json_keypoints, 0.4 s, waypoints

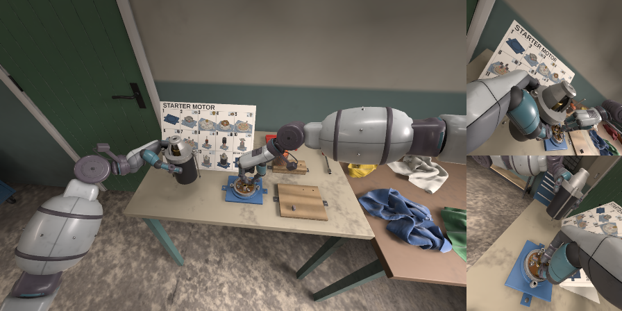R 642 -18 71, 0 1 -100, 8 100 1, 1, tips 21 43 153, 24 73 155, 9 56 78. L 628 234 180, 3 -95 -30, -100 -5 8, 77, tips 13 -11 153, 32 -106 155, 8 -110 155. Base. Camera 207 8 611, 72 7 -69, 9 -100 0
{"right": {"points": [641.7, -18.4, 190.5, 641.4, -28.3, 70.5, 643.2, -7.3, 70.6], "thumb": [21.2, 43.1, 152.5], "index": [24.0, 72.9, 154.6], "middle": [8.7, 56.2, 78.5]}, "left": {"points": [625.1, 348.5, 215.5, 580.0, 231.5, 183.7, 676.2, 236.5, 176.0], "thumb": [12.5, -10.9, 152.8], "index": [32.2, -106.4, 154.7], "middle": [7.9, -109.5, 155.1]}, "base": [0.0, 0.0, 0.000]}

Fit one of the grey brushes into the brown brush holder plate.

{"right": {"points": [640.9, -21.6, 189.2, 640.8, -31.1, 69.1, 642.5, -10.9, 69.3], "thumb": [22.5, 54.9, 148.3], "index": [25.8, 60.9, 150.1], "middle": [8.7, 56.2, 78.4]}, "left": {"points": [623.7, 348.9, 220.2, 585.9, 232.4, 187.4, 667.8, 236.6, 181.0], "thumb": [24.6, -56.9, 144.4], "index": [31.5, -82.4, 152.6], "middle": [8.1, -83.5, 150.2]}, "base": [0.2, 0.0, 0.000]}
